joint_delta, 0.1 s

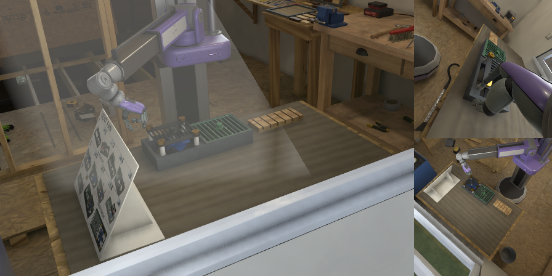R joints 36 86 277 31 -108 -122, 644 -337 122, 0 0 -100, 0 100 0, 17, tips 15 21 122, 15 70 123, 6 36 87, -9 31 78, -18 32 70. Torso joints 691. Base. Camera 2174 -436 870, -85 20 -48, 27 96 -7

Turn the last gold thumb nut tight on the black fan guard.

R496499491501502503502t500500500i500503500m500500500r500499498l500500501 B500500500
